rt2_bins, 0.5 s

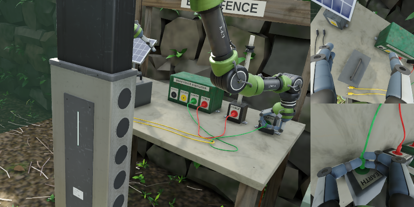R 554 -419 38, 8 53 -84, -5 85 53, 3, tips 0 -9 125, 12 11 130, -12 11 131. L 502 257 281, 58 1 -82, 24 -96 17, 126, tips 0 75 145, 12 -74 147, -12 -74 147. Base. Camera -754 -597 552, 81 47 -35, 53 -84 9

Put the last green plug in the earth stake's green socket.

0 132 128 128 127 127 127 255 128 128 128 128 128 128 128 128 128 128 128 128 128 128 128 0 128 128 128 128 128 128 128 128 128 128 128 128
